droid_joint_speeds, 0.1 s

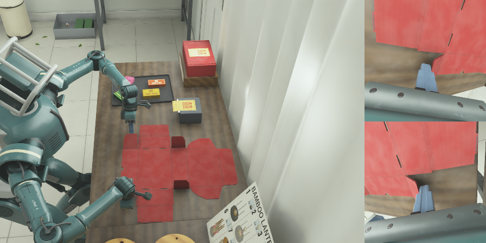R joints 89 65 -94 113 -77 70 -136, 413 -219 38, -1 37 -93, 0 -93 -37, 0. L joints 80 55 -84 114 -83 72 -123, 413 148 40, 0 -38 -92, 0 -92 38, 0. Torso joints 245. Base. Camera 536 -1081 1341, 7 71 -71, 100 -6 3

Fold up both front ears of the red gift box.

[0.00, -0.10, 0.09, 0.03, 0.13, -0.07, 0.10, 1.00, 0.00, -0.11, 0.10, -0.01, 0.13, -0.09, 0.06, 1.00, 0.000, 0.000, 0.000, 0.00]
